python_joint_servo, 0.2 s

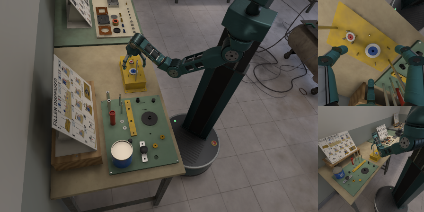R joints 77 40 81 -32 -95 -136, 140 -529 916, 0 0 -100, 67 74 0, 127, tips 0 -71 152, 63 36 153, -63 36 153. Torso joints 642. Base. Camera 1084 73 1974, -56 -22 -80, -51 85 13
arm.servo_j([1.347, 0.702, 1.422, -0.560, -1.658, -2.368])
arm.gripper.move(0.127)
arm.move_thumb(0.000, -0.071, 0.152)
arm.move_index(0.063, 0.036, 0.153)
arm.move_middle(-0.063, 0.036, 0.153)
torso.move(0.642)
base.move(0.000, 0.000, 0.000)

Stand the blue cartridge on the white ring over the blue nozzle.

arm.servo_j([1.272, 0.703, 1.551, -0.559, -1.759, -2.453])
arm.gripper.move(0.110)
arm.move_thumb(0.000, -0.063, 0.154)
arm.move_index(0.049, 0.028, 0.155)
arm.move_middle(-0.049, 0.028, 0.155)
